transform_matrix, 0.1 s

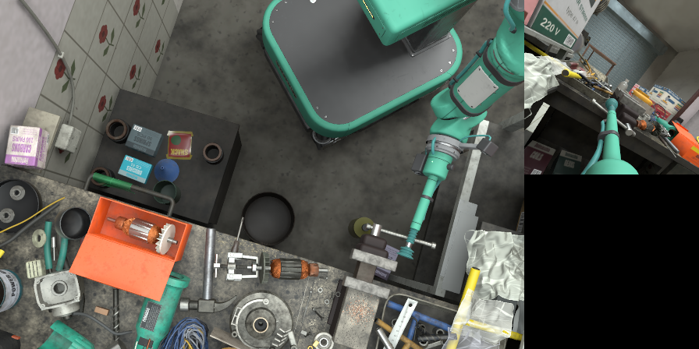R 360 569 48, 76 65 0, 46 -54 71, 40. Camera 578 416 1007, -6 -11 -99, -88 47 0
matrix: -0.460 0.456 0.762 0.360 0.540 -0.538 0.648 0.569 0.705 0.709 0.002 0.048; gripper: 0.040

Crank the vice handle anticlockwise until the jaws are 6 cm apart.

matrix: -0.461 0.460 0.759 0.370 0.538 -0.535 0.651 0.556 0.706 0.709 -0.001 -0.003
